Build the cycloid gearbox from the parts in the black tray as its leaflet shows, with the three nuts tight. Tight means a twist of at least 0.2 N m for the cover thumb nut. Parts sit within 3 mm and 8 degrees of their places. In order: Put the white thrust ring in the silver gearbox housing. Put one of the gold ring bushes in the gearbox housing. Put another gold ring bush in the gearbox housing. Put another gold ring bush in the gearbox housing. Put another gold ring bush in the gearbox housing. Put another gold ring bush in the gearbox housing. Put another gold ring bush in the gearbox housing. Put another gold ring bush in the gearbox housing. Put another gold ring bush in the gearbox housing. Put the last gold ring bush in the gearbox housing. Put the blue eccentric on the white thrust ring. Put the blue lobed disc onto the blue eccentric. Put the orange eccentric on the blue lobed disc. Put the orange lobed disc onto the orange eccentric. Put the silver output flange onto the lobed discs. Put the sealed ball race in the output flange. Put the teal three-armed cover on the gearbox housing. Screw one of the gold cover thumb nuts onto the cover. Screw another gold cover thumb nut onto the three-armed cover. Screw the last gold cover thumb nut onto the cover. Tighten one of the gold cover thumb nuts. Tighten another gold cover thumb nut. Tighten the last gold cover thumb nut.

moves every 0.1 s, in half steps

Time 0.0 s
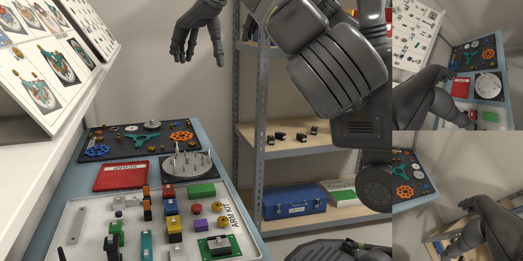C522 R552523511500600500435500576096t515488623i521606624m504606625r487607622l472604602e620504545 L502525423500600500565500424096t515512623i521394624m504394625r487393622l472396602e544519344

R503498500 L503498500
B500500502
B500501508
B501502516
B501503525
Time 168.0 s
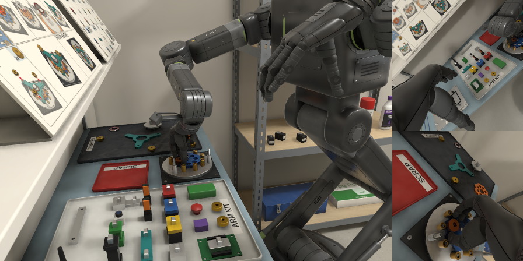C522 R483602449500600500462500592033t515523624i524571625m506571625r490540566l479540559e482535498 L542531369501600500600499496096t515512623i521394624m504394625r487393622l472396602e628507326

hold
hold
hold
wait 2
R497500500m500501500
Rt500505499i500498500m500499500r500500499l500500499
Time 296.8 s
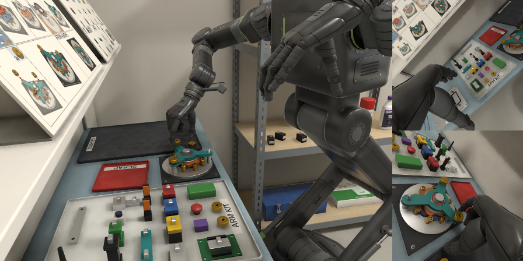C522 R484596470493599492432489428048t515504624i515591625m507543574r490540566l479539560e510530569 L542531369501600500600499496096t515512623i521394624m504394625r487393622l472396602e628507326

R493500521
R499500524
R509500525i500491501
R519498521
R524498512i501490501
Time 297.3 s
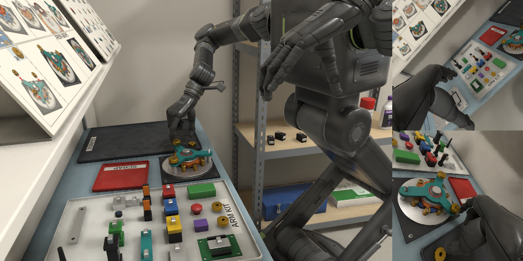C522 R484596476492599492431489428048t515504624i513591625m507543574r490540566l479539560e513527572 L542531369501600500600499496096t515512623i521394624m504394625r487393622l472396602e628507326

R528498502
R528500494i503494501
R527500484i504497501
R522500477i504501501
R512500473i503504501
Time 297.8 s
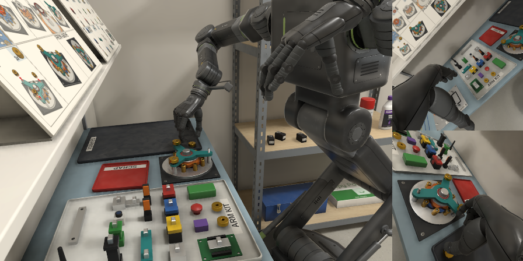C522 R490596474492599492431489428043t515504624i516581626m507543574r490540566l479539560e514528572 L542531369501600500600499496096t515512623i521394624m504394625r487393622l472396602e628507326

R501500476i501506500
R491498478i500508500
R483498483i499508499
R476498488i499507499
R473500496i498508499e487492493
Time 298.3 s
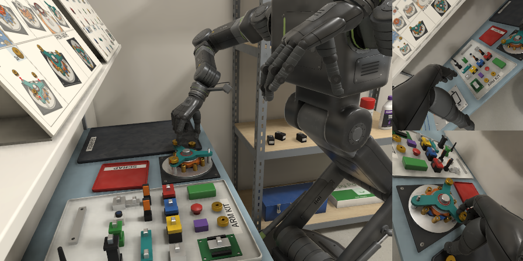C522 R488596470493599492432489428046t515504624i518588626m507543574r490540566l479539560e510531568 L542531369501600500600499496096t515512623i521394624m504394625r487393622l472396602e628507326

R472498503i498507499e493488499
R476500513i498503499
R483500517i498500499
R492500523i499497500
R500498523
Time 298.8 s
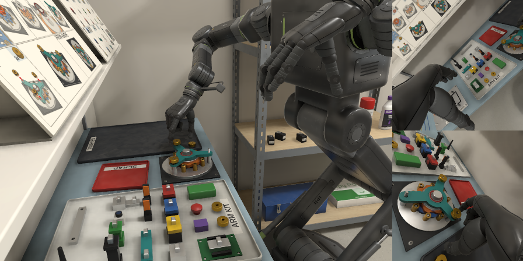C522 R484596473493599492432489428049t515504624i515594624m507543574r490540566l479539560e511528570 L542531369501600500600499496096t515512623i521394624m504394625r487393622l472396602e628507326

R507498521i500495501
R516500518i500493501
R521500512i501492501
R526500505i502490501
R530500495i503489502
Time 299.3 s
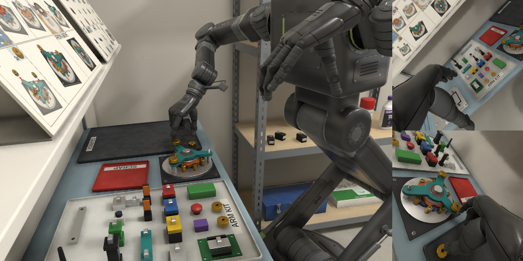C522 R486596477492599493431489429048t515504624i512591625m507543574r490540566l479539560e514526573 L542531369501600500600499496096t515512623i521394624m504394625r487393622l472396602e628507326

R531500485i504490502
R526500476i505493501
R524502467
R507502467i504503500
R494500472i502506500
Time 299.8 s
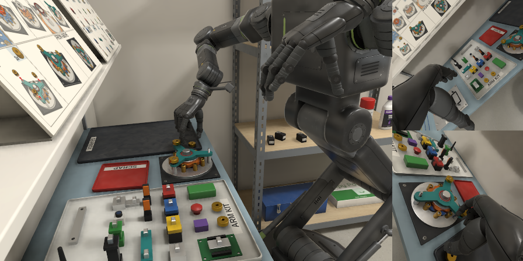C522 R490596472492599492431489428043t515504624i517582626m507543574r490540566l479539560e512529571 L542531369501600500600499497096t515512623i521394624m504394625r487393622l472396602e628507326

R484498479i500508500
R477498489i500507500
R476498496i499506500
R475500503
R480500509i497503499
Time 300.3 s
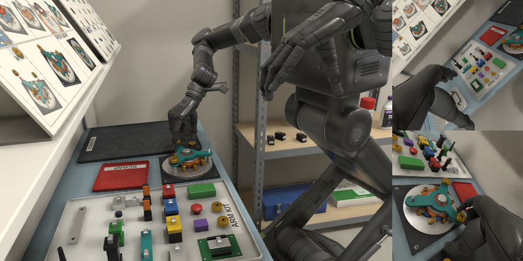C522 R486596470493599492432489428048t515504624i518591626m507543574r490540566l479539560e509531568 L542531369501600500600499496096t515512623i521394624m504394625r487393622l472396602e628507326

hold
Ri497499499
Ri498498500
Ri499497500
R499500501i499496501
R496500504
R494500509i500495501
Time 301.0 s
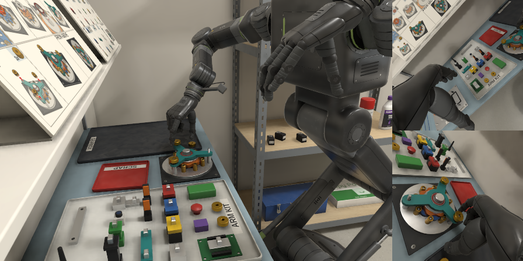C522 R484596471493599492432489428048t515504624i514592625m507543574r490540566l479539560e510530569 L542531369501600500600499496096t515512623i521394624m504394625r487393622l472396602e628507326

R495500511
R496500513i501494500
R499500513
R500498514
R506498514i500493500
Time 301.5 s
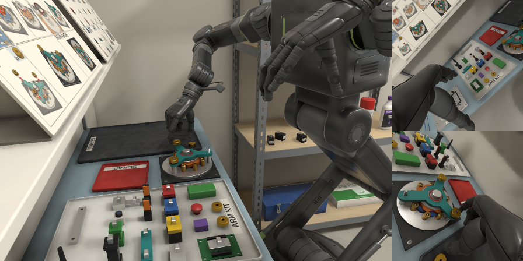C522 R483596473492599492432489428048t515504624i515592625m507543574r490540566l479539560e511528570 L542531369501600500600499496096t515512623i521394624m504394625r487393622l472396602e628507326

R507498513i500492501
R510500510i501492501
R513500507i502492501
R516500507
R518500504i503493501
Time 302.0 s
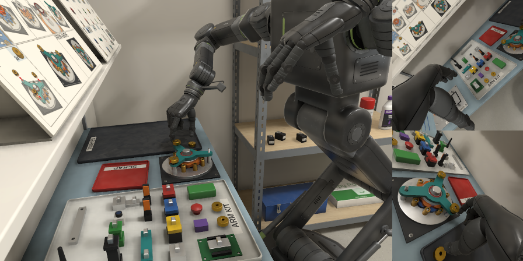C522 R484596476492599492431489428047t515504624i513590625m507543574r490540566l479539560e514526573 L542531369501600500600499496096t515512623i521394624m504394625r487393622l472396602e628507326

R518498501
R517498497i503496500
R517500494i503498500
R518500490i504500500
R517500488i504503500
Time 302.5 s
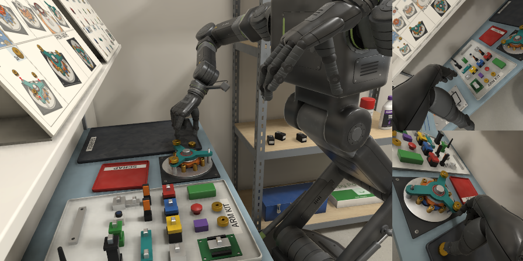C522 R488596477492599492431489429043t515504624i515582625m507543574r490540566l479539560e514526573 L542531369501600500600499496096t515512623i521394624m504394625r487393622l472396602e628507326

R514500486i503505500
R510500487i501507500
R508498486i501508500
R504498484i500509500
R501498482i500510500
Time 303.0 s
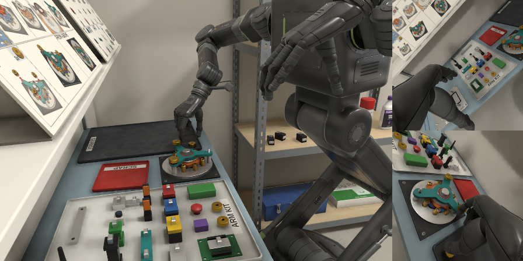C522 R491596475493599492431489428044t515504624i517583626m507543574r490540566l479539560e513528572 L542531369501600500600499496096t515512623i521394624m504394625r487393622l472396602e628507326

R498498482i499511500
R494500483i499513499
R490498485
R487498487i498510498
R486498489
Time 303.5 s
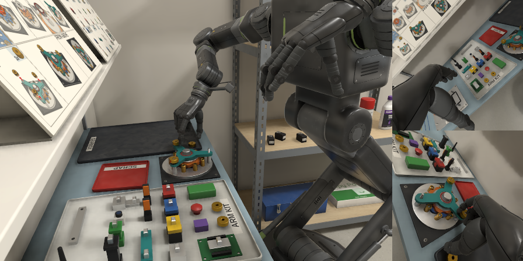C522 R490596471493599492432490428048t515504624i517592626m507543574r490540566l479539560e511531569 L542531369501600500600499496096t515512623i521394624m504394625r487393622l472396602e628507326

R486498492i497505499
R487498493
R487498496i498498500
R487498499i499495501
R489500500i501494501
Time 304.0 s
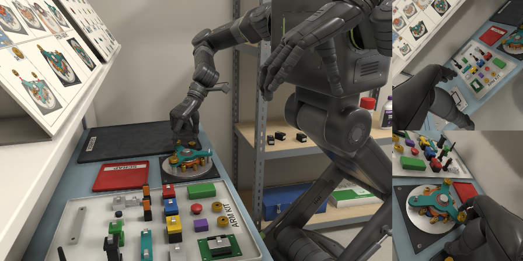C522 R487596470493599492432489428050t515504624i514595625m507543574r490540566l479539560e510531568 L542531369501600500600499496096t515512623i521394624m504394625r487393622l472396602e628507326

R487500502i501494501
R487500504i501495500
R487500507i500496500
R489500511i499496500
R493500513
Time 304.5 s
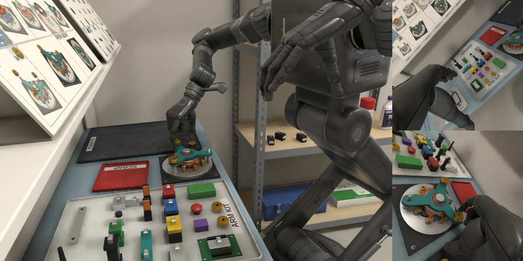C522 R484596470493599492432489428048t515504624i515591625m507543574r490540566l479539560e510530569 L542531369501600500600499496096t515512623i521394624m504394625r487393622l472396602e628507326

R495500514i499495500
R497500514
R499500516
R503500514i500493501
R506500514
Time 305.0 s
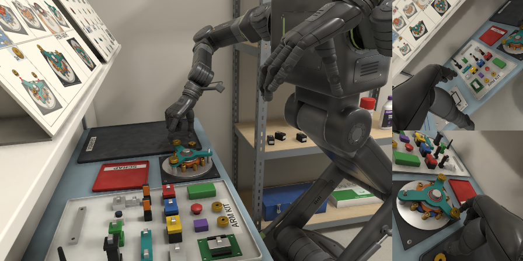C522 R483596474492599492432489428048t515504624i514592625m507543574r490540566l479539560e512528571 L542531369501600500600499496096t515512623i521394624m504394625r487393622l472396602e628507326

R509500511i501492501
R511500511
R514500508i502492501
R516500507i503491501
R517500503i503492500
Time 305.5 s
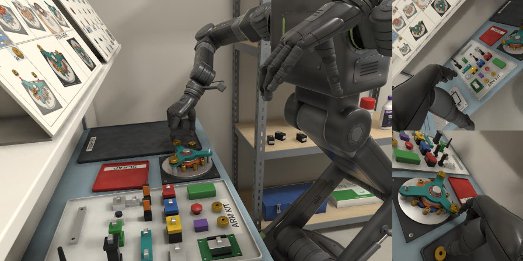C522 R485596477492599492431489428047t515504624i513588626m507543574r490540566l479539560e514527573 L542531369501600500600499496096t515512623i521394624m504394625r487393622l472396602e628507326

R520500500i503494500
R520500497i503497500
R518500493i503499500
R518500490i504501501
R517500488i503504501
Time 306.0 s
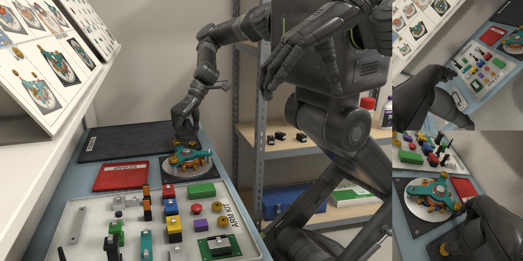C522 R488596477492599492431489429043t515504624i515581625m507543574r490540566l479539560e515527573 L542531369501600500600499496096t515512623i521394624m504394625r487393622l472396602e628507326

R513500487i503507501
R507500487i501508500
R505500486i500509499e489504492
R504498484i500510499
R500498483i499511499
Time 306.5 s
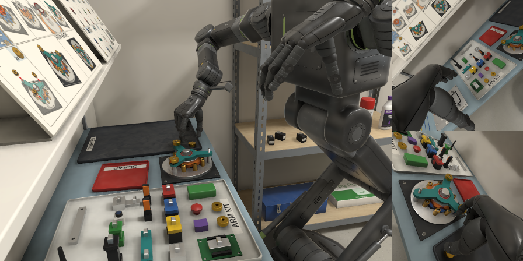C522 R491596474493599492431489428044t515504624i517582626m507543574r490540566l479539560e513528572 L542531369501600500600499496096t515512623i521394624m504394625r487393622l472396602e628507326

R497498483i499513499
R494498483i499514499
R490496485i498513498
R487498490i497510498
R486498492i497507498
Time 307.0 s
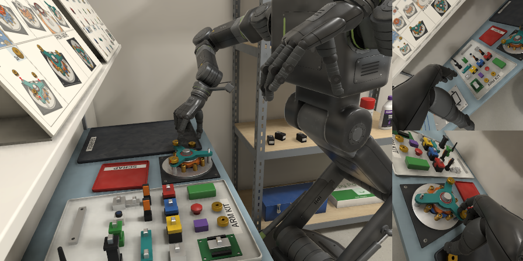C522 R491596471493599492432490428048t515504624i517592625m507543574r490540566l479539560e511530569 L542531369501600500600499496096t515512623i521394624m504394625r487393622l472396602e628507326

R484498493i497503499
R487498493i498498500
R489500497i499495501
R487500499i501493501
R486500500i501494501
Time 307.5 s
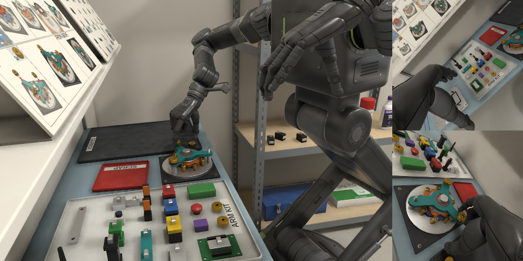C522 R487596470493599492432489428049t515504624i514594625m507543574r490540566l479539560e509531568 L542531369501600500600499496096t515512623i521394624m504394625r487393622l472396602e628507326

R489498503i501494501
R489498506i500495501
R490500507
R492500506i499495500
hold
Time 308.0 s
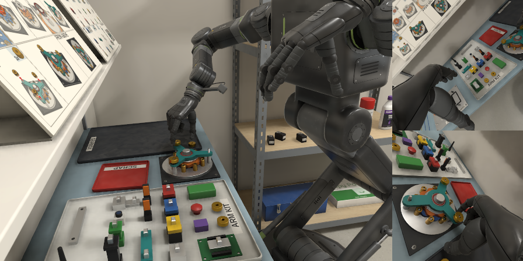C522 R485596470493599492432489428048t515504624i515591625m507543574r490540566l479539560e509530568 L542531369501600500600499496096t515512623i521394624m504394625r487393622l472396602e628507326

Ri499495500
R500500503
hold
R499500507
R496500510i500495500
R495500514
R496500516i499494501
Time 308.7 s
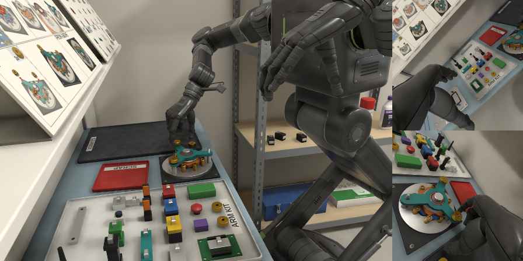C522 R484596471493599492432489428048t515504624i515591625m507543574r490540566l479539560e510529569 L542531369501600500600499496096t515512623i521394624m504394625r487393622l472396602e628507326

R499500516i499493501
R502500516i500492501
R504500515
R507500513i501491500
R511500511
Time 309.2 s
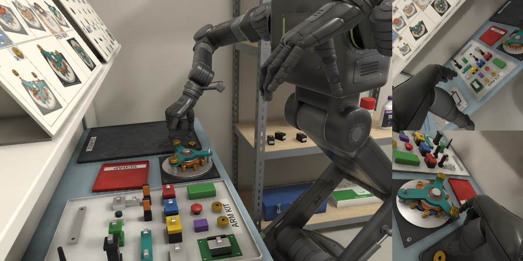C522 R483596475492599492431489428048t515504624i514591625m507543574r490540566l479539560e512527571 L542531369501600500600499496096t515512623i521394624m504394625r487393622l472396602e628507326

R513500510i501491500
R516500507i502492501
R517500503i503494501
R518500501i503496501
R518500498i503499500
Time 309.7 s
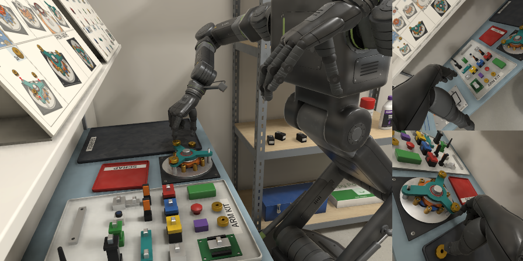C522 R485596477492599492431489428045t515504624i514584626m507543574r490540566l479539560e514526573 L542531369501600500600499496096t515512623i521394624m504394625r487393622l472396602e628507326

R518500495i503500500
R517498491i503503500
R517498488i504504500
R518498484i504505500
R518498481i504506501
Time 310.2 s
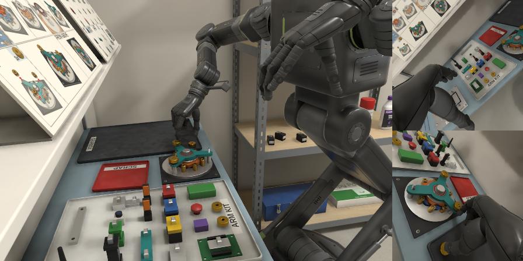C522 R488596477492599493430489429044t515504624i514583625m507543574r490540566l479539560e514527573 L542531369501600500600499496096t515512623i521394624m504394625r487393622l472396602e628507326

R515498479i505508501
R507498482i503509500
R503498483i501511499
R498498484i501512499
R494498483i500513499
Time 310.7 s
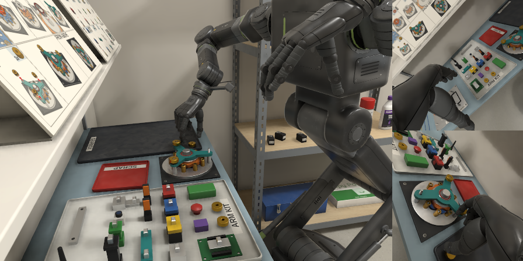C522 R491596473493599492431489428045t515504624i518585626m507543574r490540566l479539560e513529571 L542531369501600500600499496096t515512623i521394624m504394625r487393622l472396602e628507326

R491498483i500512498
R490498487i497509498
R490500490
R490500493i498500500
R489500495i498498500
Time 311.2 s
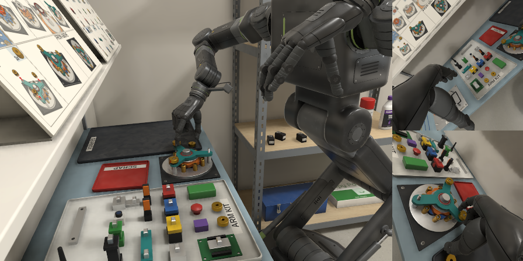C522 R489596470493599492432489428051t515504624i517597624m507543574r490540566l479539560e510531569 L542531369501600500600499496096t515512623i521394624m504394625r487393622l472396602e628507326

R489498495i498496500
R487498496i498495501
R486498500i499495501
R487500504i499496501
R489500506i499496500
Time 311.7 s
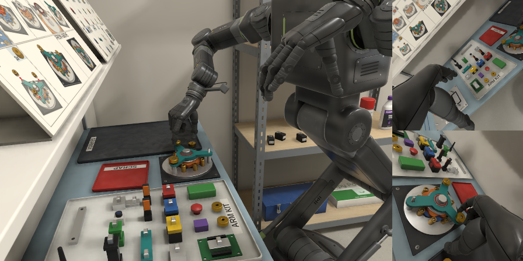C522 R486596470493599492432489428048t515504624i515592625m507543574r490540566l479539560e510531568 L542531369501600500600499496096t515512623i521394624m504394625r487393622l472396602e628507326

R487500507
R490500510i500495500
R492500511
R495500514i500495501
R497500514
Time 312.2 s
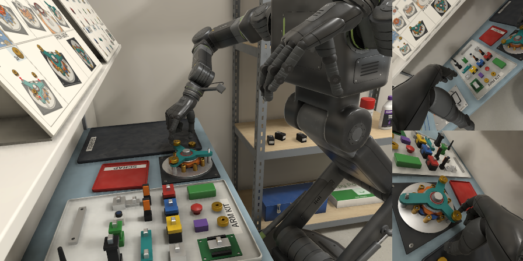C522 R484596472492599492432489428048t515504624i514591625m507543574r490540566l479539560e510529569 L542531369501600500600499496096t515512623i521394624m504394625r487393622l472396602e628507326

R500500514i501494501
R503500514
R506500514i501493500
R509500511i501493500
R510500510i501492500
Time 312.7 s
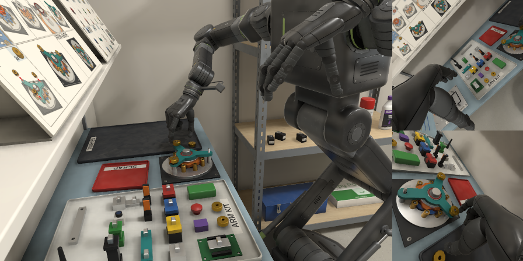C522 R483596475492599492431489428048t515504624i514592625m507543574r490540566l479539560e513527572 L542531369501600500600499496096t515512623i521394624m504394625r487393622l472396602e628507326

R514500508
R516500507i502493501
R517500503
R520500500i503495501
R518498498i503498500
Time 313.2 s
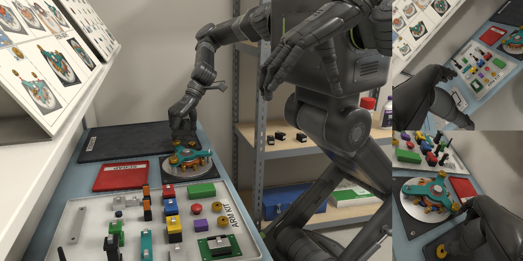C522 R486596477492599493431489429046t515504624i513587625m507543574r490540566l479539560e514526573 L542531369501600500600499496096t515512623i521394624m504394625r487393622l472396602e628507326

R520498494
R521498490
R524496487i505494501
R525496485
R501498499500498500500i507493501
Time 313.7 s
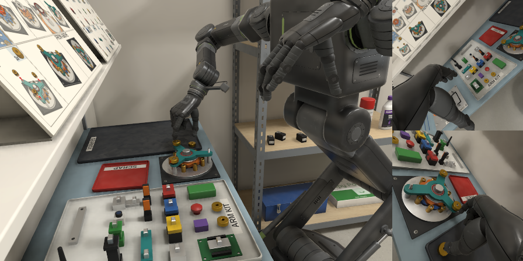C522 R487596477492599494429490430048t515504624i512591625m507543574r490540566l479539560e514527573 L542531369501600500600499496096t515512623i521394624m504394625r487393622l472396602e628507326

hold
Ri507493501
R506498494
Ri503500501
Ri502501501
